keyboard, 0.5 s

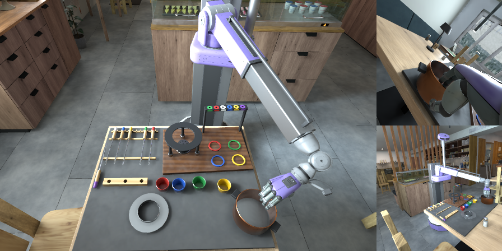R 331 766 334, -27 95 -13, -86 -30 -40, 34, tips 15 23 122, 21 72 123, 4 72 123, -13 73 120, -27 74 108. Base. Camera 841, 2 72 69, 100 -3 0

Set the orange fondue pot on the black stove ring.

> f7
